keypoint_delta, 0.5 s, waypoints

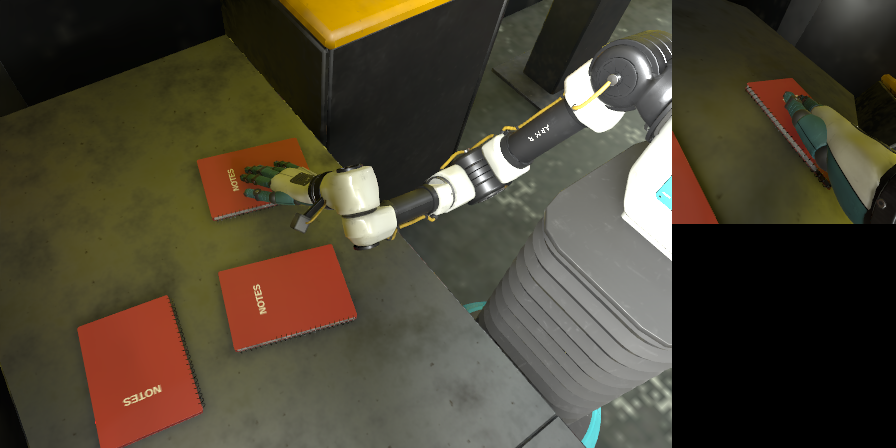R -74 837 573, -22 97 3, -73 -19 66, 30, tips 55 104 74, 27 143 97, 4 154 102, -17 142 101, -40 123 85. Camera 1730, 3 83 55, 100 -4 0

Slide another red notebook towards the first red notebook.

R505528500496499502502501497t501500501i500500500r500504495l500500500
